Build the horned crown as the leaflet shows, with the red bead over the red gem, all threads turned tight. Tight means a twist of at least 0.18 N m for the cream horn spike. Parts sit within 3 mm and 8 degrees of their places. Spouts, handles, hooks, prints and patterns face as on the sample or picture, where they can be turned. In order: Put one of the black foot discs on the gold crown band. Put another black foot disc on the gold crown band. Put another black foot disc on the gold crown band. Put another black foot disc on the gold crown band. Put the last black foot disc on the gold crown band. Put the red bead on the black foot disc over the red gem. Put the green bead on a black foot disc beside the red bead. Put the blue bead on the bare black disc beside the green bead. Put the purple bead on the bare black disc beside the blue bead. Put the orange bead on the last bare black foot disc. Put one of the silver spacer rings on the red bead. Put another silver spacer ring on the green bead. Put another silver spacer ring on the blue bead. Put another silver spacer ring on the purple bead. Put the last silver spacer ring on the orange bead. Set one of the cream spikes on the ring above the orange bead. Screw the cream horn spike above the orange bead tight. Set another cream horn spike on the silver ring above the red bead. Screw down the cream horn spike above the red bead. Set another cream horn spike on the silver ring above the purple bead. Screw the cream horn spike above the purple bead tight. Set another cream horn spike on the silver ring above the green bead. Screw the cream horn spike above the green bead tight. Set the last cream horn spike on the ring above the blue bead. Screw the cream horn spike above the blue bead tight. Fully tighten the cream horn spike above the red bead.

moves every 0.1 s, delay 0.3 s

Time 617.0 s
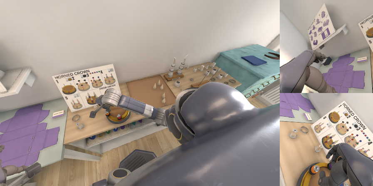C552 R441638328497600503420496560034t518516619i517582622m505547595r490540566l479539560e532627306 L377609259455583534566556450096t515512623i521394624m504394625r487393622l472396602e478624236 E463552

hold
hold
hold
R506500504t499506502i500497501m500498500
R513501509t500515501i500489501m500489499
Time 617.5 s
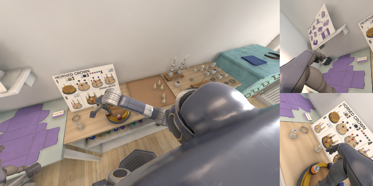C552 R441638328497600503420496560096t516488623i523605624m506606626r490540566l479539560e532627306 L377609259455583534566556450096t515512623i521394624m504394625r487393622l472396602e478624236 E463552

R523502517t500515501i500489501m500489500
R532503525t500511500i500489500m500489500
R538503530500499500500t500510500i500490500m500488500
R540504531t500512500i500489500m500488500
R541504532499499499500t500512500i500490500m500488500e516502490
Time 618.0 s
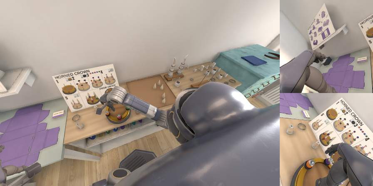C552 R449639334497600503420496560077t516503625i523594626m506596625r490540566l479539560e536628302 L377609259455583534566556450096t515512623i521394624m504394625r487393622l472396602e478624236 E463552

R541504532t500509500i500490500m500488500e514500495
R541504532t500500499i500500499m500499500e512499497
R540504532t500505499i500497499m500497499r500501498l500501498e512498499
R540504532t500498500i500499500m500499500r500501500l500501500
R541504532500499499500t500503500i500496500m500496499l500500499
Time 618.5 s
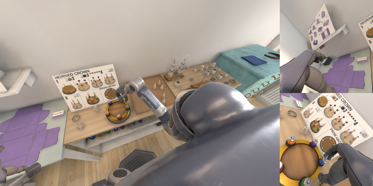C552 R471641351497600501419497559045t515518625i523578626m506577626r490540566l479539560e544630294 L377609259455583534566556450096t515512623i521394624m504394625r487393622l472396602e478624236 E463552

R541504532m500497500r500499501l500500501
R540503532i500499500m500499500
R540503531500500499500t500507499i500497500m500497500r500500498l501500498
R540504531t500501500i500499500m500499500r500501500l501500500
R540504532t500504500i500497500m500497500r500500499l500500499e517488517
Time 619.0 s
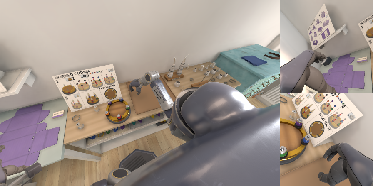C552 R494644369498600501418498558041t515519624i523576625m506575625r490540566l478539559e550629296 L377609259455583534566556450096t515512623i521394624m504394625r487393622l472396602e478623236 E463552

R540503532t500497500i500499500m500501500r500500501l500500501
R540503531500499499500t500497500m500501500
R540504531r500500501
R540505532
R538508530
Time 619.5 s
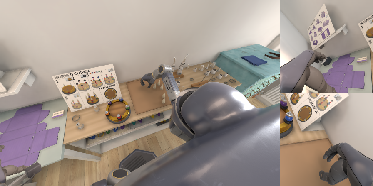C552 R516646386499600500418499557036t515522624i523573625m506573625r490540565l479539559e558623304 L377609259455583534566556450096t515512623i521394624m504394625r487393622l472396602e478624236 E463552

R529518523
R519527515500500499500
R509525506
R503517500
R500509498
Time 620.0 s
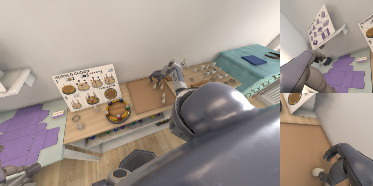C552 R535653401499600500418499557039t515520624i523573625m506574625r490540566l479539559e563614313 L377609259455583534565556450096t515512623i521394624m504394625r487393622l472396602e478624235 E463552

hold
hold
hold
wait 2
R499498499
hold
